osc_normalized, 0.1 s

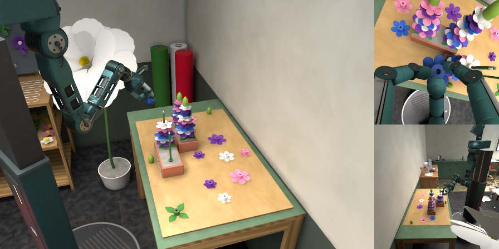R 484 -4 1021, 42 -36 -83, -66 -76 0, 22, tips 0 -16 141, 18 10 157, 19 -11 99. Base. Camera -346 -1027 1731, 61 57 -55, 68 -74 -1

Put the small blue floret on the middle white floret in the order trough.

[-0.046, -0.141, 0.086, 0.003, -0.001, -0.149, 0.90, 0.000, 0.000, 0.000, 0.000, 0.000, 0.000, 0.000, 0.000, 0.000, 0.000, 0.000, 0.000]
